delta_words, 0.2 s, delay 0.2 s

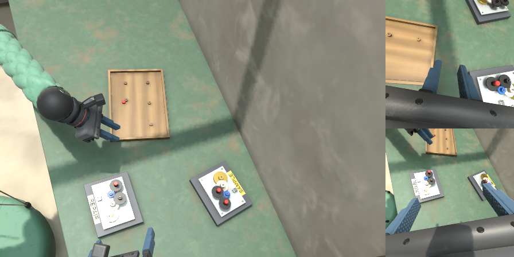R -25 820 121, 14 67 73, 90 -39 18, 110. L -84 1006 460, 70 71 -1, 2 -4 -100, 29. Camera 1143, 13 89 43, 99 -15 0

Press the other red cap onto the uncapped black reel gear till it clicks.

R right 1 away 1 tipaway 0 L left 4 down 3 away 54 ccw 16 tipleft 2
